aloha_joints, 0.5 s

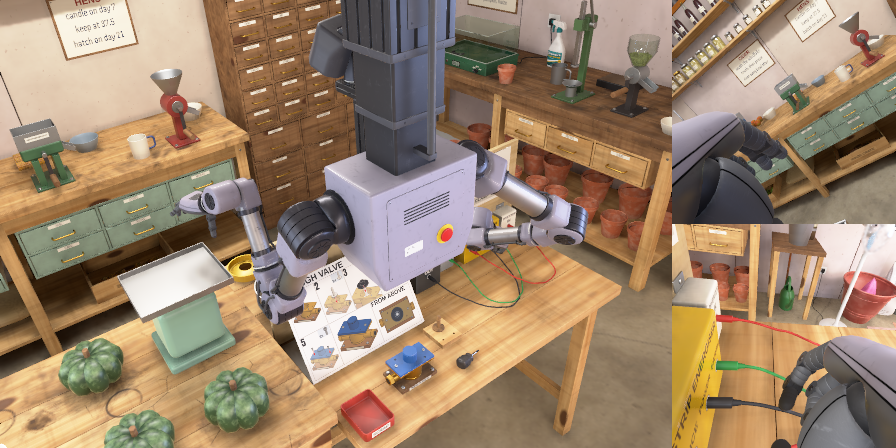R joints -44 44 112 -5 -73 153, 235 -553 889, 42 -5 -91, -37 -92 -12, 12, tips 15 27 108, 23 66 109, 5 43 74, -11 40 65, -27 39 58. L joints 23 3 132 -9 -98 8, 518 314 1220, 35 7 -93, -91 -22 -36, 96, tips 15 12 123, 26 -105 124, 5 -106 125, -16 -106 122, -40 -102 103. Torso joints 576. Base. Camera -861 670 2066, 72 -42 -55, -54 -84 -8
[0.398, 0.050, 2.300, -0.149, -1.702, 0.145, 1.00, 0.015, 0.012, 0.123, 0.026, -0.105, 0.124, 0.005, -0.106, 0.125, -0.016, -0.106, 0.122, -0.040, -0.102, 0.103, -0.763, 0.765, 1.957, -0.085, -1.271, 2.667, 0.13, 0.015, 0.027, 0.108, 0.023, 0.066, 0.109, 0.005, 0.043, 0.074, -0.011, 0.040, 0.065, -0.027, 0.039, 0.058, 0.576, 0.000, 0.000, 0.000]

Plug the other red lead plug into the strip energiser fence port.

[0.398, 0.052, 2.301, -0.150, -1.702, 0.144, 1.00, 0.015, 0.012, 0.123, 0.026, -0.105, 0.124, 0.005, -0.106, 0.125, -0.016, -0.106, 0.122, -0.040, -0.102, 0.103, -1.065, 1.005, 2.011, -0.141, -1.080, 2.856, 0.13, 0.015, 0.027, 0.108, 0.023, 0.066, 0.110, 0.005, 0.043, 0.074, -0.011, 0.040, 0.066, -0.027, 0.038, 0.059, 0.576, 0.000, 0.000, 0.000]
